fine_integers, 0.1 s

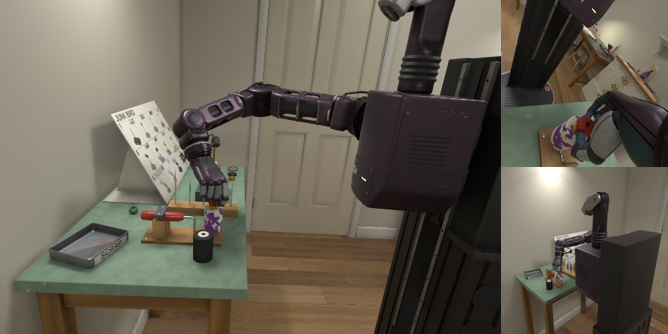R 439 -39 94, 0 2 -100, -70 71 1, 13, tips 14 22 91, 14 56 92, 6 38 52, -8 35 47, -18 35 43. Base. Camera 338 602 400, 3 -95 -30, -100 -5 7
43890,-3865,9432,-11948,28980,297,1268,1385,2182,9058,1429,5612,9177,554,3810,5236,-847,3507,4745,-1819,3490,4313,0,0,0

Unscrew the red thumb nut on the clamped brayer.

43990,-3982,9475,-11833,29075,194,0,1385,2682,8858,1630,4812,8877,557,3767,5277,-854,3520,4716,-1790,3496,4323,-1,2,1
